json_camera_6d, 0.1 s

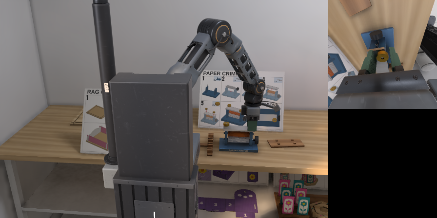R 388 76 1604, 4 93 37, -16 37 -92, 35. Base. Camera 799, -4 -93 -37
{"arm": {"position": [0.388, 0.076, 1.604], "rotation": [0.987, 0.024, -0.161, -0.158, 0.371, -0.915], "gripper": 0.035}, "base": [0.000, 0.000, 0.000]}

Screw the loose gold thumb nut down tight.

{"arm": {"position": [0.388, 0.075, 1.604], "rotation": [0.993, -0.077, 0.089, 0.111, 0.363, -0.925], "gripper": 0.000}, "base": [0.000, 0.000, 0.000]}
